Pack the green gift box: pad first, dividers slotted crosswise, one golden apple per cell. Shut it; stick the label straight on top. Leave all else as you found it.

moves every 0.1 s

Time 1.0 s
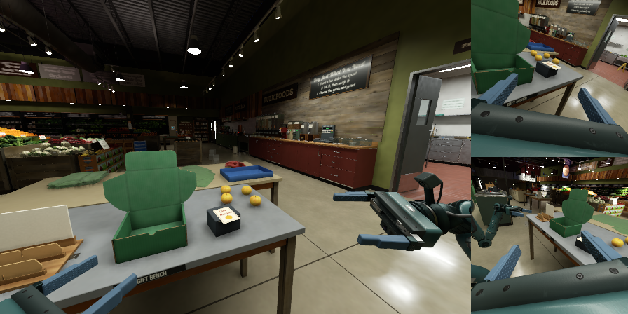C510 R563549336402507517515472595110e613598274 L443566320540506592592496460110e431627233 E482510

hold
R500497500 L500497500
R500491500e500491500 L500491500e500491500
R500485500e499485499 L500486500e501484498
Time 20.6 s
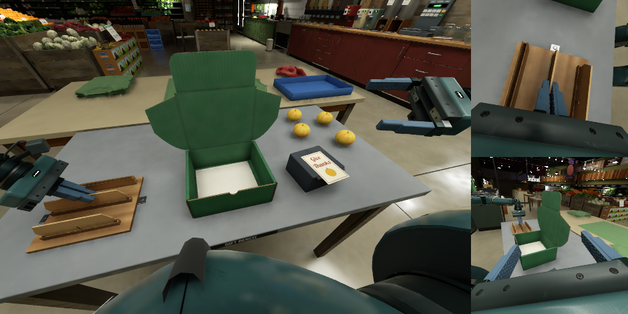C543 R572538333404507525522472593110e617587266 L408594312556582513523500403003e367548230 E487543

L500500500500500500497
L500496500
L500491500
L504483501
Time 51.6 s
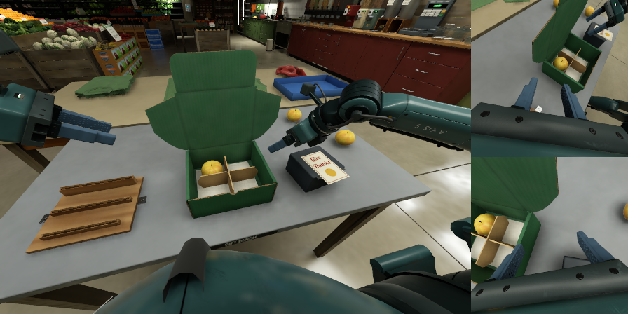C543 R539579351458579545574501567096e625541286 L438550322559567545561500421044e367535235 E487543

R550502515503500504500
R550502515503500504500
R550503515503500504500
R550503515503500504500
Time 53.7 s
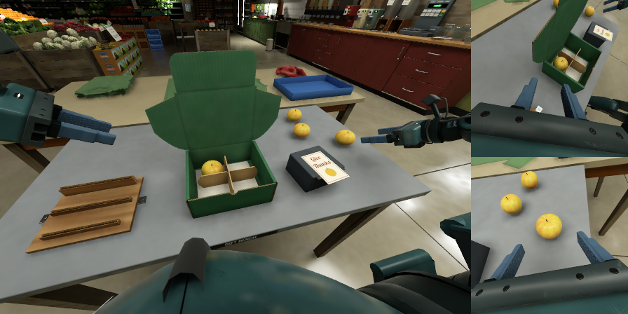C543 R622586370462562569587500549096e633542258 L438550322559567545561500421044e367535235 E487543

R494508509
R490514516
R487519521
R486521524
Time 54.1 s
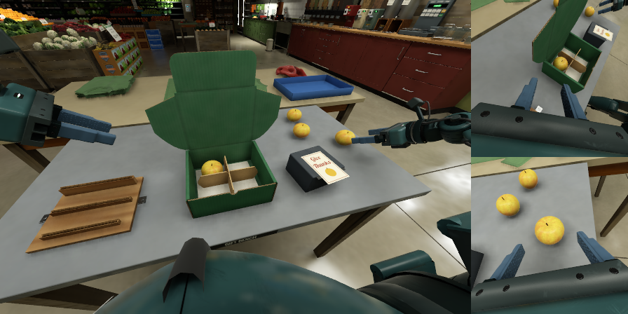C543 R618592377462562569587500549096e632542265 L438550322559567545561500421044e367535235 E487543

R487521523500500500495
R489518520
R491514516
R494510510500500500495
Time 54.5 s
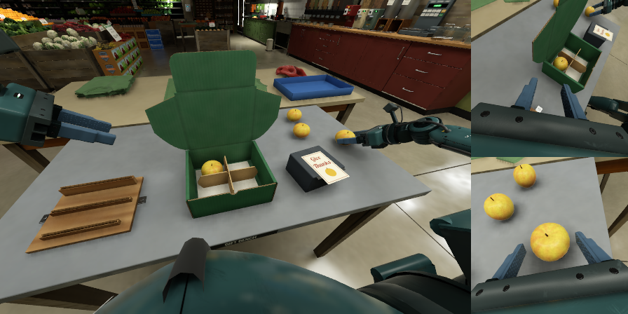C543 R613600385462562569587500549091e629544276 L438550322559567545561500421044e367535235 E487543

R497505506
R499502503
hold
hold
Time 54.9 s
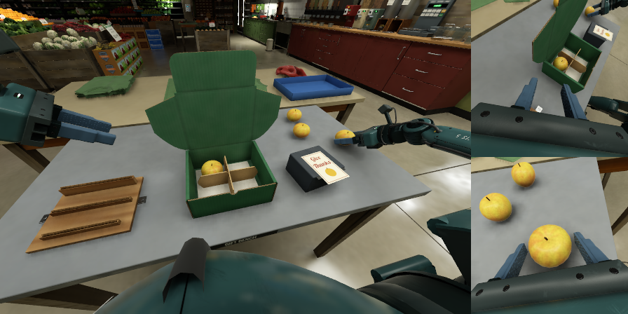C543 R612601387462562569587500549086e629544278 L438550322559567545561500421044e367535235 E487543

hold
hold
hold
R500499499
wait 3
R500500500500500500495
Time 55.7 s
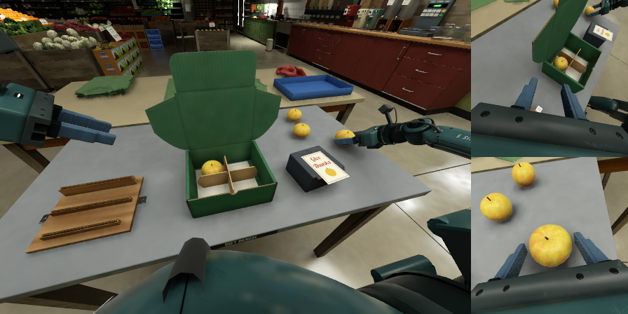C543 R612601387462562569587500549086e629544277 L438550322559567545561500421044e367535235 E487543

hold
R500500500500500500495
hold
R500500500500500500495
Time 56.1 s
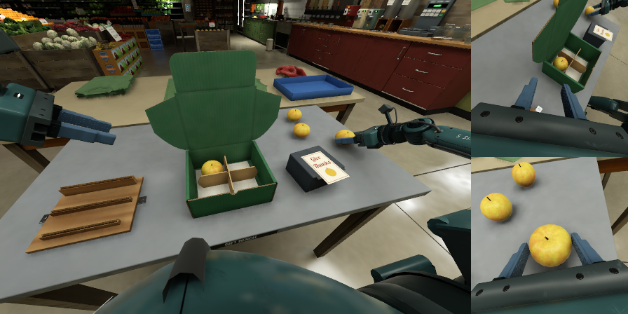C543 R612601387462562569587500549076e629544277 L438550322559567545561500421044e367535235 E487543

hold
R500500500500500500495
hold
R500500500500500500495
hold
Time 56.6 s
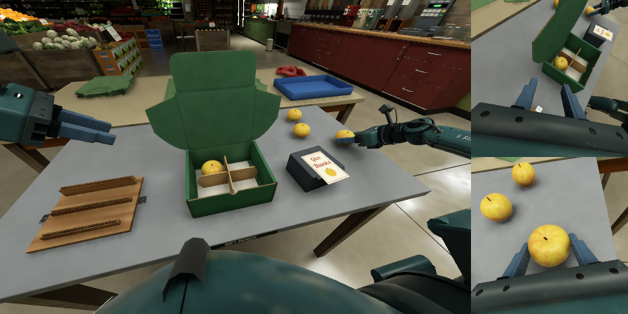C543 R612601387462562569587500549068e629544277 L438550322559567545561500421044e367535235 E487543

R500498500
R501493498
R497485496499501500500
R490477492498502500505
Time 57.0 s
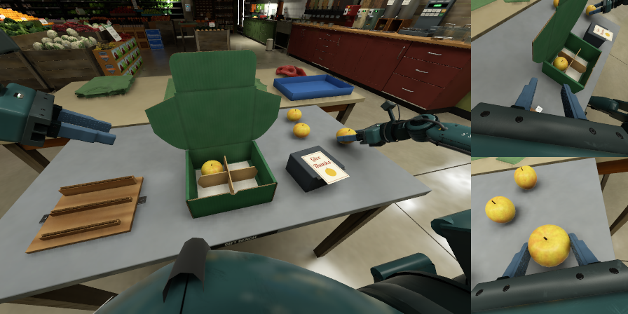C543 R611597386463563568588500548068e629544276 L438550322559567545561500421044e367535235 E487543

R479474487497503500500
R467474483495504500500
R459476481494505500500
R457476481494506500500
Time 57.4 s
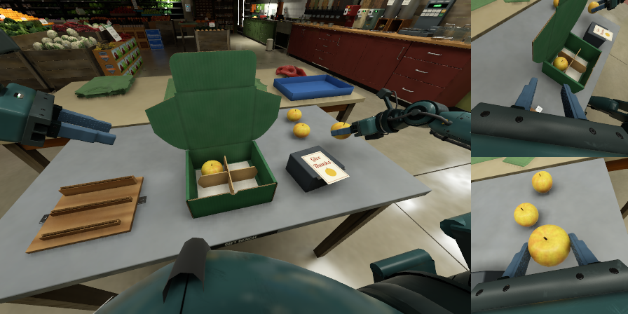C543 R596586378467568566591503542068e631542269 L438550322559567545561500421044e367535235 E487543

R457477480494507500500
R456477480493507501500
R455478481493506501500
R454480481494506500500
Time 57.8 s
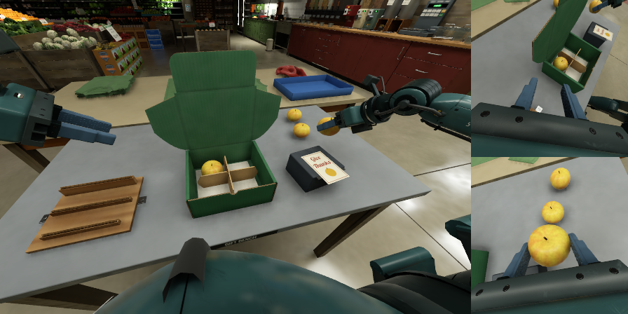C543 R577576369474574562594507532068e631541270 L438550322559567545561500421044e367535235 E487543

R454485479494507500500
R452490478494507500500
R451493478495508500500e489492530 Le501500500
R451495478496508501500e485490533
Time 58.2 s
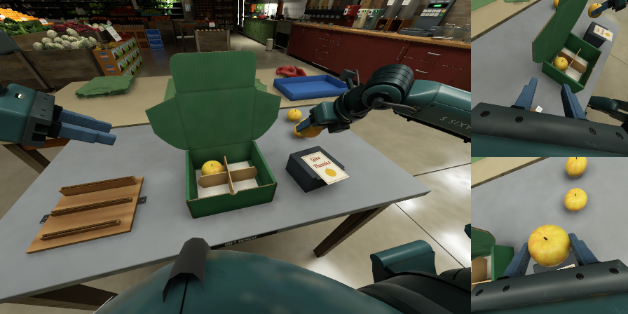C543 R556572360481579559597508521068e627540281 L438550322559567545561500421044e367536235 E487543

R451495478496508501500e481488537
R451497478495508500500
R452497477495508500500
R453498474495508501500
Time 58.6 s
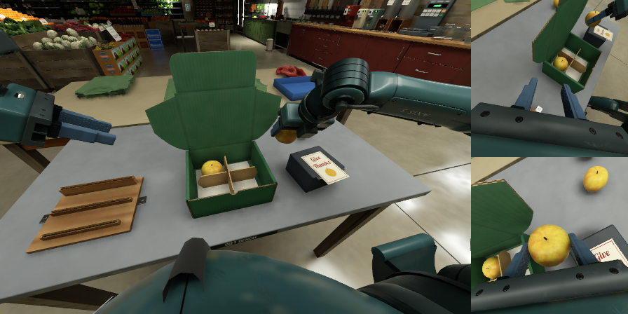C543 R535571349488583555599509508068e616535299 L438550322559567545561500421044e367536235 E487543

R455500471494509502500e460486539
R457504467492509504500e461486533
R460506464491509505500
R464507462491509506500
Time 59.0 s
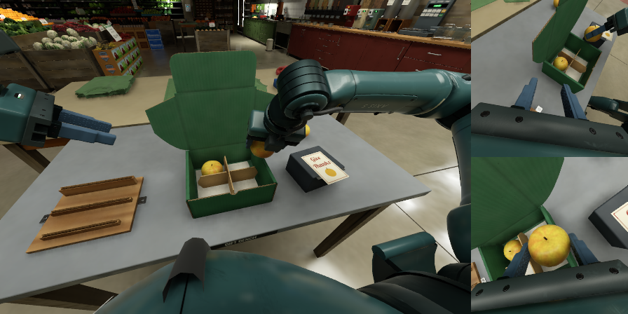C543 R517572335491588547599514493068e599529314 L438550322559567545561500421044e367536235 E487543

R471507468492508505500
R480505478494506503500
R488502487497503502500
hold
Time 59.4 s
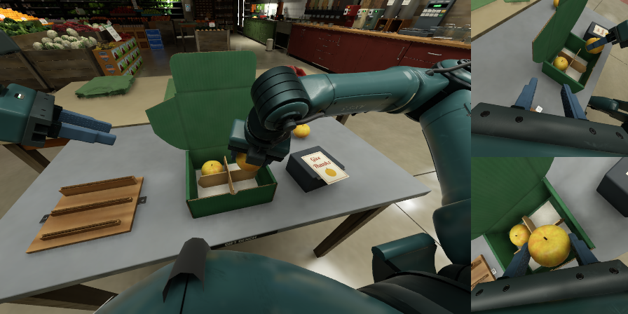C543 R509574326490591541597517485068e588528320 L438550322559567545561500421044e367536235 E487543

R499500499
hold
hold
hold
R499501506
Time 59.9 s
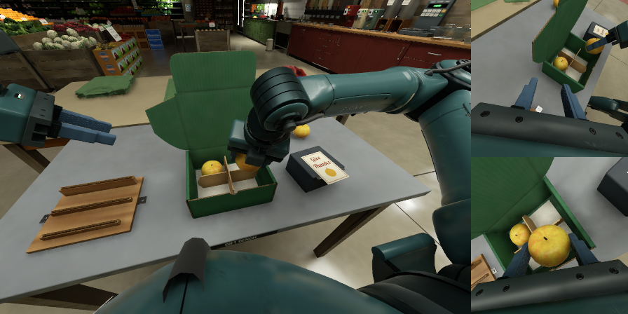C543 R509574326490591541597518485068e588529321 L438550322559567545561500421044e367536235 E487543

R498504512
R496507521
R494510529500501500500
R492514533e497506503
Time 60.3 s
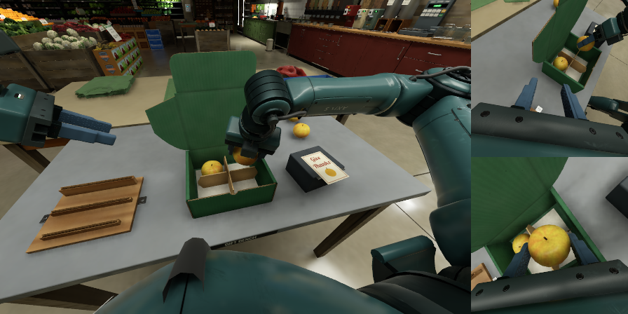C543 R507578337491591541597517484068e587531321 L438550322559567545561500421044e367536235 E487543

R492517533
R494522526
R496526519
R497527511
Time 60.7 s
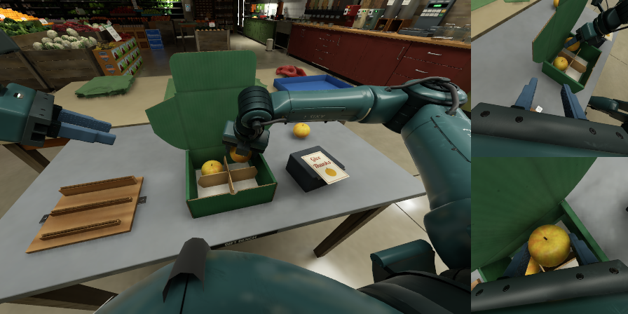C543 R505587346491591541597517484068e585536323 L438550322559567545561500421044e367536235 E487543

R498526504
R499521501
R500516500
R500511500
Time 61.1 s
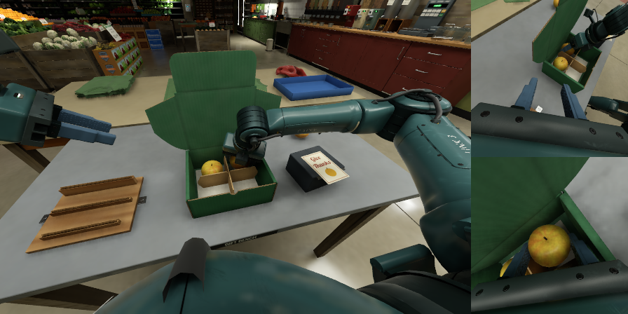C543 R504597348490591541597517484068e585541323 L438550322559567545561500421044e367536235 E487543

R500506500
hold
hold
R500502499499500500510
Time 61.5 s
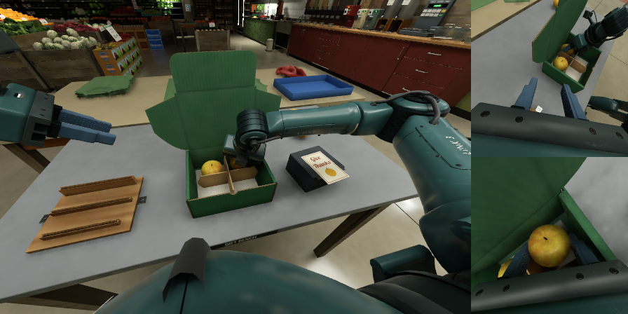C543 R504598348490590542597518484068e585542323 L438550322559567545561500421044e367536235 E487543

R500502500499500500505
hold
hold
R501498500
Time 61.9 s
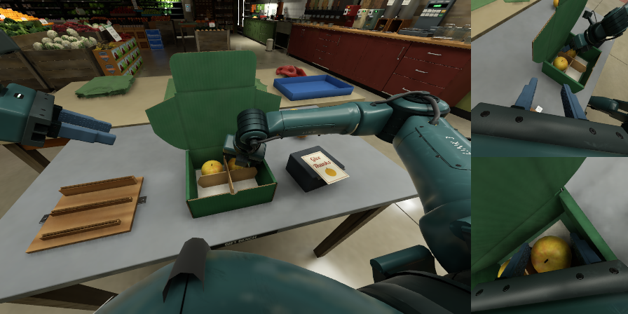C543 R504598348490591541597518484073e585542323 L438550322559567545561500421044e367536235 E487543

R501494500
R500486499
R500476498e502484499
R501467497
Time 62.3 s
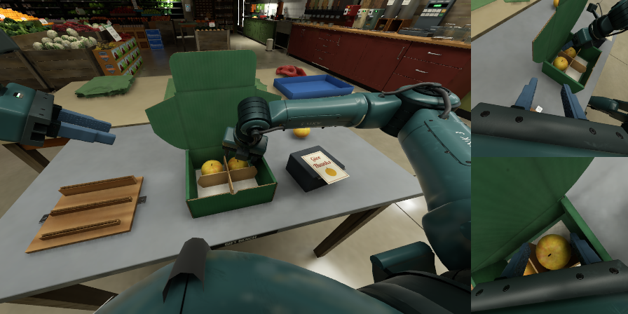C543 R504590347490591541597518484073e585538323 L438550322559567545561500421044e367536235 E487543

R504461495501500500500
R511464495502499500523
R522474498504497500500
R534486505507494500500
